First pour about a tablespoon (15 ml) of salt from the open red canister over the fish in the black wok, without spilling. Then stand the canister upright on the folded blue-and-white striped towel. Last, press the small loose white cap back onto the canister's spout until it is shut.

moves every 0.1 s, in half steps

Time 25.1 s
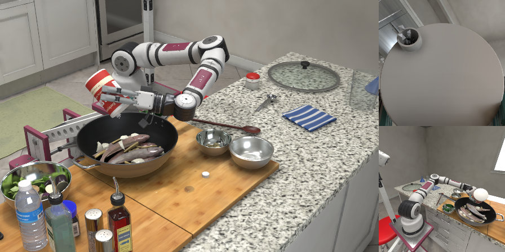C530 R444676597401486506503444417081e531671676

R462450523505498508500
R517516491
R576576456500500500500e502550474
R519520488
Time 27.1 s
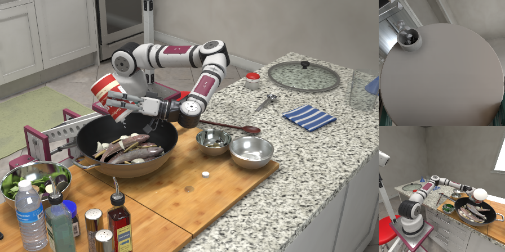C530 R450681594402481505506447415081e532675675

R437434537e494450520
R475476516
R559562465
R521518488
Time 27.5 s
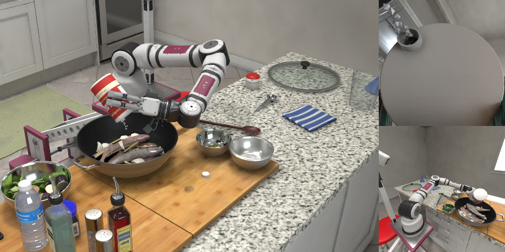C530 R450681594402481505506447415081e531674675

R437432537
R475474516
R559562467
R521520490
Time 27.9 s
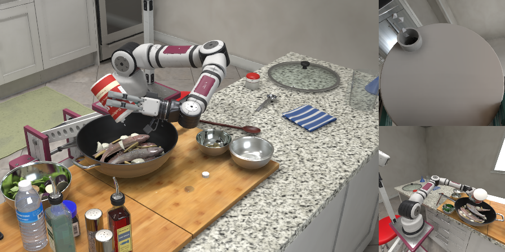C530 R450681594402481505506447415081e532675675

R434432538
R475476514e495474508
R561562465
R519516490
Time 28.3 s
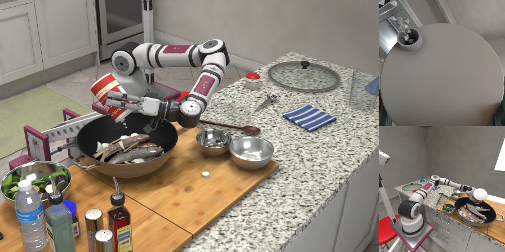C530 R448679595402482505506447416081e531674674

R437434537
R475476516
R559560467
R521516490
